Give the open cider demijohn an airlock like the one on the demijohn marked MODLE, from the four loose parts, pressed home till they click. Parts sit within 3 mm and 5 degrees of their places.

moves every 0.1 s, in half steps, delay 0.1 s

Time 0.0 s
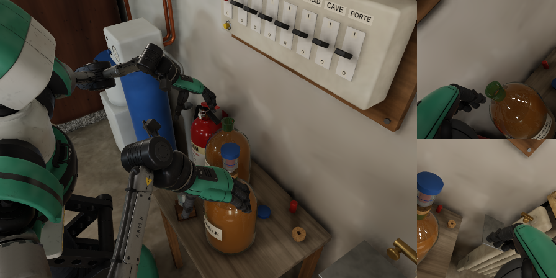C541 R493632346499600500596501527096t515488623i521606624m504606625r487607622l472604602e452614260 L482646444500600501404500473096t515512623i521394624m504394625r488393622l472396602e399635487

hold
B502498506
B505492520
B511485538
B515479552
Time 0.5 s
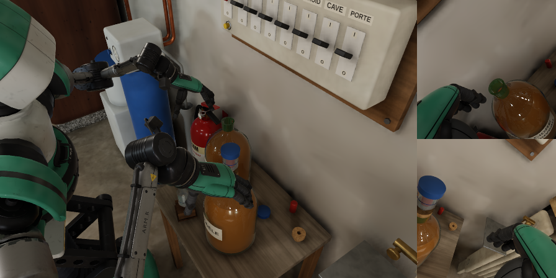C541 R495632349499600500595501531096t515488623i521606624m504606625r487607622l472604602e455614261 L480646447500600500405500470096t515512623i521394624m504394625r488393622l472396602e398635487

B518475561
B518475562
B517478556
B513484543
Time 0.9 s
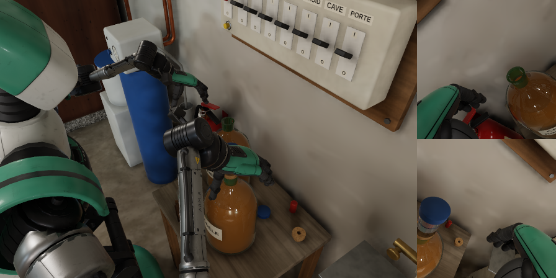C541 R508632360499600500589501546096t515488623i521606624m504606625r487607622l472604602e481614268 L476646455499600501411500454096t515512623i521394624m504394625r488393622l472396602e388635481

B507490525
hold
hold
hold
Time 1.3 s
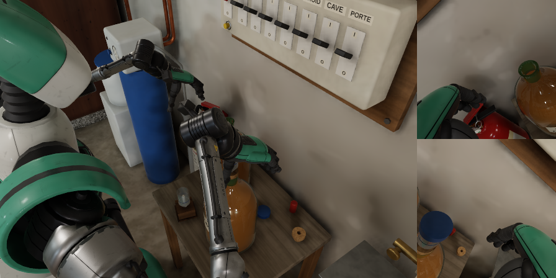C541 R511632366499600500586501552096t515488623i521606624m504606625r487607622l472604602e493614273 L474646459499600500414500449096t515512623i521394624m504394625r488393622l472396602e383635478

R500500500 L500500500
hold
hold
hold
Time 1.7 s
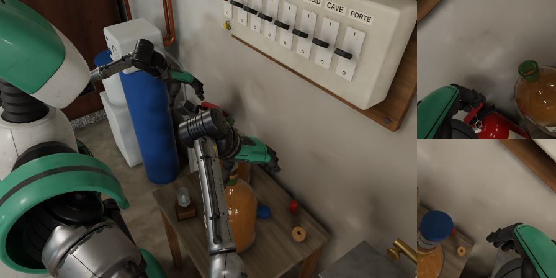C541 R511632366499600500586501552096t515488623i521606624m504606625r487607622l472604602e493614273 L474646458499600500414500449096t515512623i521394624m504394625r488393622l472396602e383635478

hold
R500508500e502514504 L500508500e505516496
R502524501e507542511 L502524501e510544492
R502540501499500502500e511566516 L502540501499500502500e516570489
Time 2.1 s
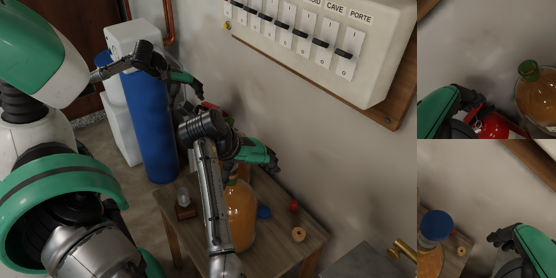C541 R511633366499600500586501552096t515488623i521606624m504606625r487607622l472604602e493615273 L474647458500600501414500449096t515512623i521394624m504394625r488393622l472396602e383636478

R502540501e514572518 L502542501e521576489
R502528501e515574526 L500528500e521566489
R500508500e512570534 L498508499501500498500e516544489
R498496499e506544525 L497494498e510518492
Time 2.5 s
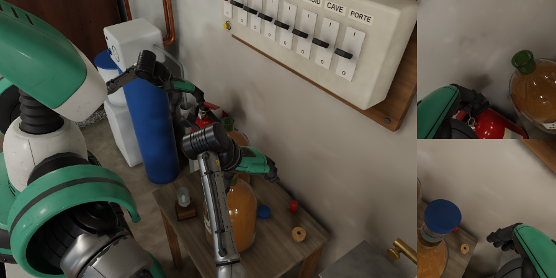C541 R512640366498600500586502552096t515488623i521606624m504606625r487607622l472604602e496629276 L474655459499600500414499449096t515512623i521394624m504394625r488393622l472396602e387651475

hold
hold
hold
hold
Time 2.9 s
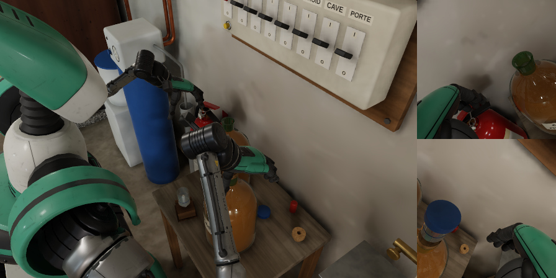C541 R511640366498600500586501552096t515488623i521606624m504606625r487607622l472604602e496634280 L474654458500600500414500449096t515512623i521394624m504394625r488393622l472396602e388653474

Lr500501500
Li501500500m501500500r500518501l500505503
Li502500500r501548490l503533506
Li502500500m502500500r502561461l507560489
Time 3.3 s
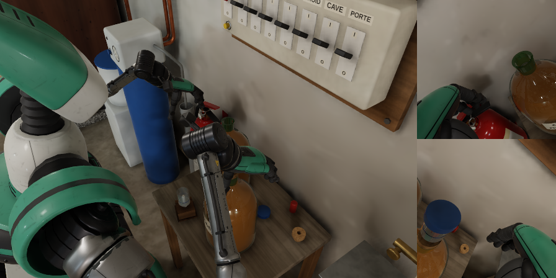C541 R511640366498600500586501552096t515488623i521606624m504606625r487607622l472604602e496634280 L474654458499600500414500449096t515512623i522395624m505394625r488406623l472400605e388653474

Lr502542450l507555459
Lr501515460l502527455
Lr501502482l500503473
Ll500500493
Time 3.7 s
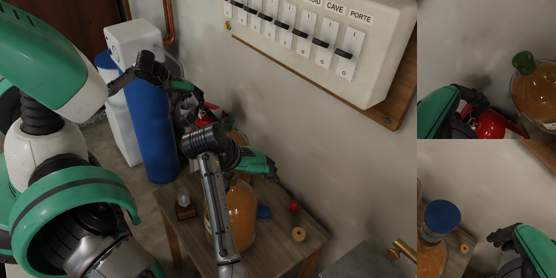C541 R511640366498600500586501552096t515488623i521606624m504606625r487607622l472604602e496634280 L474654458499600500414500449096t515512623i523394624m506394625r490460570l478462565e388653474

Lr500500498l501500498
Ri499500500m500495500r500499500 Ll501500498
Ri497500500m500471496r500482501l500495503
Ri496500500m501447477r501452490l503467506 Ll500500498
Ri495500500m502449460r502439461l507440489
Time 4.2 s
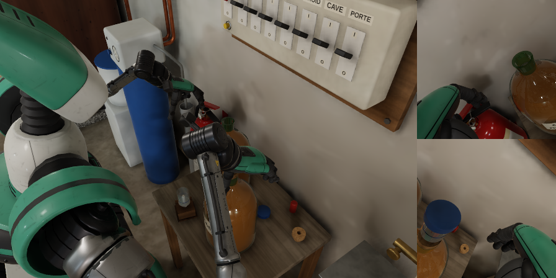C541 R511640366498600500586501552096t515488623i520606624m504595625r487601622l472603603e496634280 L474654458499600500414500449096t515512623i523394624m506394625r490460567l479461561e388653474

Rm502471457r502459450l507445459
Rm501491473r501485464l502473455
Rm500499490r501498482l501496474
Rm500499497l500501491
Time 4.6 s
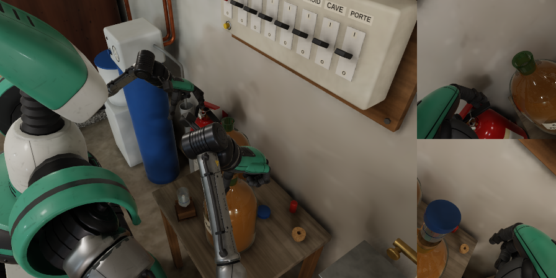C541 R511640366498600500586501552072t515488623i515605624m506544577r490541574l479538570e496634280 L474654458499600500414500449096t515512623i523394624m506394625r490460567l478461560e388653474

Rr500500495l500500496
Rr500500498l500501497
R506510501500496500500t500505502i500489502 L501504494500496500500t500495501i500509501m500506500
R517526506501492498500t500511502i500483502 L506510480500490500500t500489501i500514501m500511500
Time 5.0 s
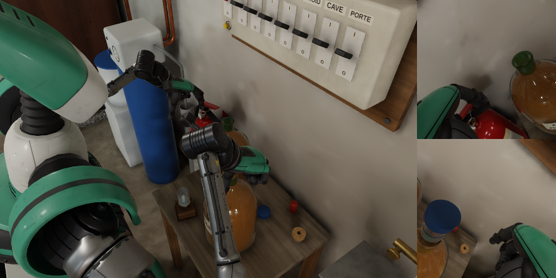C541 R511640366498600500586501552071t515488623i515605624m506543575r490540566l478539560e496634280 L474654458499600500414500449096t515512623i523394624m506394625r490460567l478461560e388653474

R533548511501486498500t500511501i500485501 L510518461500482500500t500489501i501513500m500512500
R549568516500478500500t500512500i500490500 L512526446500472500500t500488500i501511500m500512500
R559582518500474500500t500509500i500496500 L512532436500468500500t500488500i500505500m500512500
R563588520501472498500t499500500i500499500 L510534428500466500500t500495500i500505500m500505500e553480502
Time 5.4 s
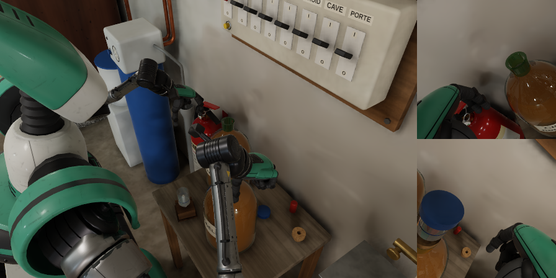C541 R517649368498600500580501560049t515501625i515587626m506543575r490540566l478539560e493636276 L475658452499600500421500439075t515499624i524411625m506408625r490460567l478461560e394656471

R563590520501472498500t500511500i501487499m500500498r500500499l501500499 L506538423500466500500i500501500e556418542
R563590520501472498500t500501500i500499500m500501500r500501500l501500500 L497546422500466500500t500489500i500506500m500504500r500500498l501500499e566380553
R563590523501474498500t500502500 L487558426499468502500t500498500i500501500m500502500r500500499l501500500e572390531
R563590523501474498500t500500499m500500501 L482564427497472501500t500493500i500504500m500504500e575420505
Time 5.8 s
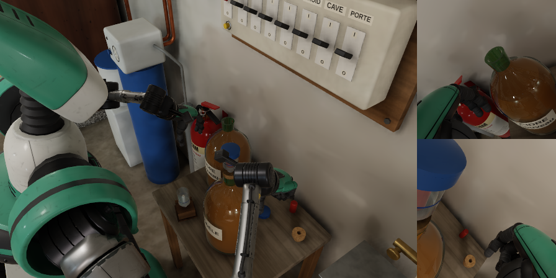C541 R530667372498600499567502574036t515509625i516579625m506543573r490540566l479539559e490641276 L477666436500600501438501422061t515491625i524416625m506414625r490460566l479461559e406644476

R562590525502474497500 L475570430497476501500t500503500i500499500m501500500r500500501e571452485
R561590524502474497500t500501500 L471572433499480502500m501500500e564478474
R561588527501476498500 L470574439499486502500i500498500m500499500e556490467
R561588527501476498500 L471578444497490501500e552490466
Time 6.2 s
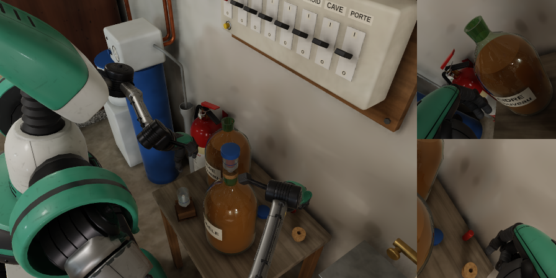C541 R543686377499600499552501585040t515509624i515584626m506543575r490541566l479540560e491648283 L472680422500600501453501412057t515489625i524417625m507417625r490460566l479461560e421633474

R560590526501476498500 L477572462497492501500e541488472
R554590522501478498500 L487556480e529486480
R540582518501482498500 L495536492e516488489
R523566512 L498518499
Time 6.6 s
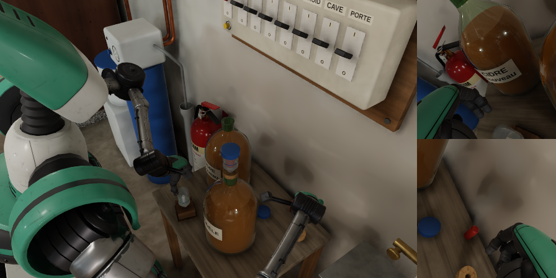C541 R555704382499600499537501593040t515509625i515584626m506543574r490541566l479540560e494654296 L468695413500600500458500409059t515490625i524417625m506416625r490460566l479461560e429630468

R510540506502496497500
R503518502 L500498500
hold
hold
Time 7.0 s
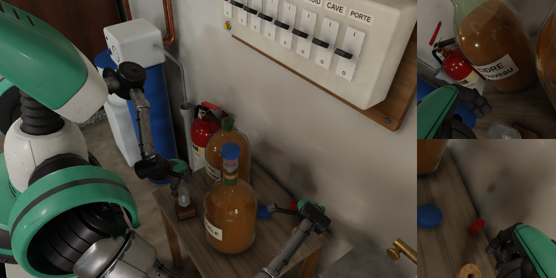C541 R558714384500600500533500595040t515509625i515584626m506543574r490541566l479540560e494657301 L468697413500600500458500409059t515490625i524417625m506416625r490460566l479461560e430630467

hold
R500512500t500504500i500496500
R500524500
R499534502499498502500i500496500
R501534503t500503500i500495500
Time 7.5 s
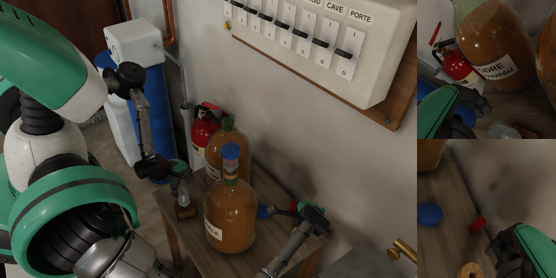C541 R558717384500600500533500594036t515512625i515581626m506543574r490541566l479540560e493657302 L468697413500600500458500409059t515490625i524417625m506416625r490460566l479461560e430630467

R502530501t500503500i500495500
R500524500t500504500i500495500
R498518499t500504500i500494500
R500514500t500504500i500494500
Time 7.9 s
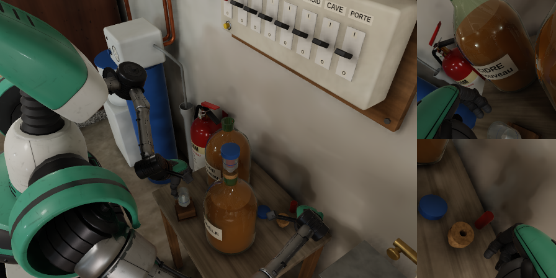C541 R558723384500600500532500595029t515515625i515576626m506543574r490541566l479540560e493659305 L468697413500600500458500409059t515490625i524417625m506416625r490460566l479461560e430630467

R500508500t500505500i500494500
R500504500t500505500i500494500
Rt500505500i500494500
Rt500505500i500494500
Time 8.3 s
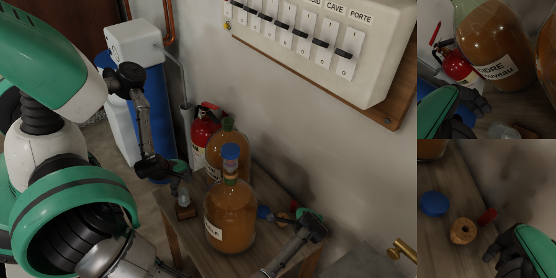C541 R558725384500600500532500595020t515521625i515569626m506543574r490541566l479540560e493659306 L468697413500600500458500409059t515490625i524417625m506416625r490460566l479461560e430630467

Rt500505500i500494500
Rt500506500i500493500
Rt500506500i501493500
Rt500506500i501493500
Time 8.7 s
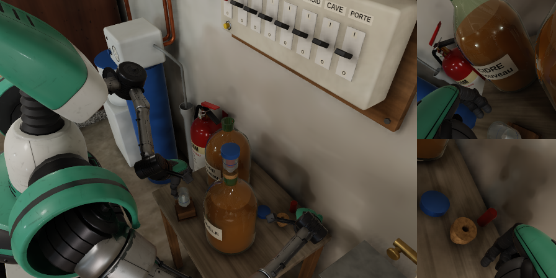C541 R558725384500600500532500595010t515527625i515561626m506543574r490541566l479540560e493659306 L468697413500600500458500409059t515490625i524417625m506416625r490460566l479461560e430630467

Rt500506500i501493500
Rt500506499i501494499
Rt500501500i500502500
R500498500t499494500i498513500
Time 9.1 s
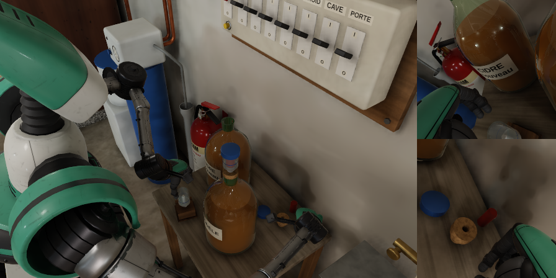C541 R558725384500600500532500595000t515535625i517552626m506543574r490541566l479540560e493659306 L468697413500600500458500409059t515490625i524417625m506416625r490460566l479461560e430630467

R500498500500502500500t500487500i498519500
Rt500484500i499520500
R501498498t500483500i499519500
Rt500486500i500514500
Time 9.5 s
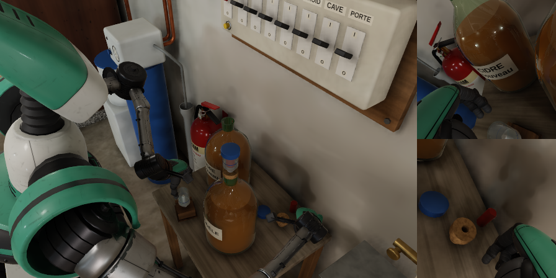C541 R558725384500600500533500594018t515524625i515570626m506543575r490541566l479540560e493659305 L468697413500600500458500409059t515490625i524417625m506416625r490460566l479461560e430630467

R500494500
R500478500
R500460500
R500450500
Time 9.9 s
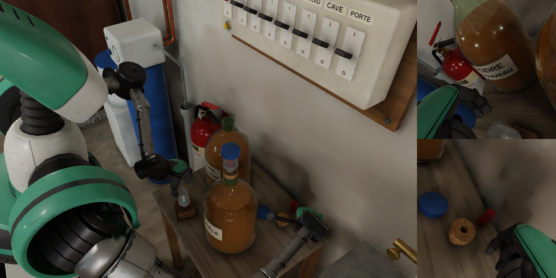C541 R559724384500600500533500594038t515510625i515584626m506543574r490541566l479540560e493659305 L468697413500600500458500409059t515490625i524417625m506416625r490460566l479461560e430630467

R498454499
R500470500
R500488500
hold
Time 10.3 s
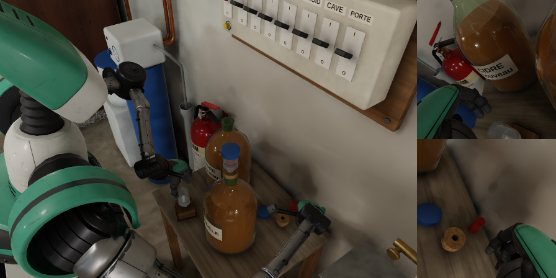C541 R559715384500600500533500594039t515510625i515584626m506543574r490541566l479540560e494657302 L468697413500600500458500409059t515490625i524417625m506416625r490460566l479461560e430630467

hold
R494498506499492497500t500503500i500499500
R489496514500484493500t500505500i500497500
R482494522499474490500t501517498i501484498m500500497r500500498l500500498
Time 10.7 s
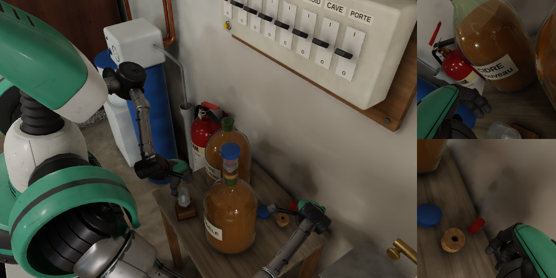C541 R558715384500600500531500595038t515510625i515584626m506543574r490541566l479540560e494657302 L468697413500600500458500409059t515490625i524417625m506416625r490460566l479461560e430630467

R479492527497466489500t500501500i500498500m500500499r500499500l500499500
R476492530497464486500m500500501
R475492529499462487500r500500501l500500501
R474492531500462488500m500500501
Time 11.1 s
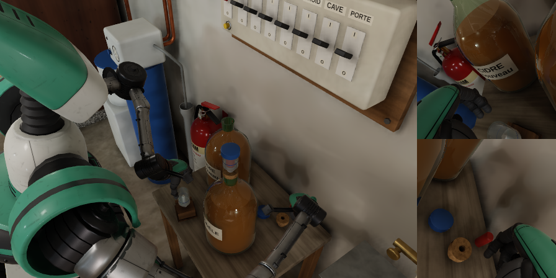C541 R555713389509600499510500600030t515516624i515579626m506543574r490540566l479539559e494657304 L468697413500600500458500409059t515490625i524417625m506416625r490460566l479461560e430630467

R476492530500464488500
R477496526500466488500
R482500522502470489500
R485512517503480492500
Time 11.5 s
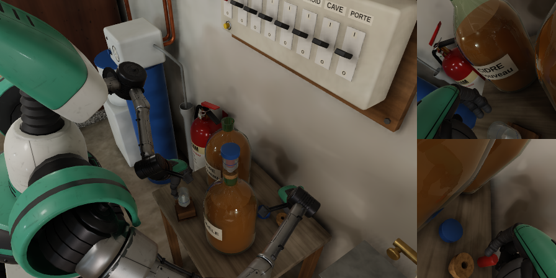C541 R550712395517598503484500599034t515513625i515581626m506543574r490540566l479539560e495657307 L468697413500600500458500409059t515490625i524417625m506416625r490460566l479461560e430630467

R491520511500488496500
R495518504501494498500
hold
hold
